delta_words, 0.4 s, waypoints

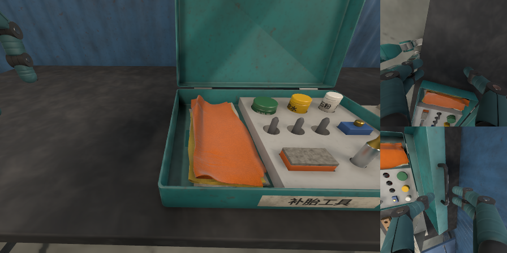R 180 -178 492, 0 94 33, 1 -33 94, 33, tips 0 -26 145, 12 25 146, -12 24 147. L -213 72 172, 1 100 0, -24 0 97, 79, tips 0 49 145, 12 -48 147, -12 -47 147. Base. Head -26 37. Camera 235, 0 61 80, 100 0 0

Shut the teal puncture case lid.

R right 2 down 18 away 16 tipnear 6 close 12t500510498i500492498m500491498 L right 0 open 1t500500500i500500500m500500500 B500499500
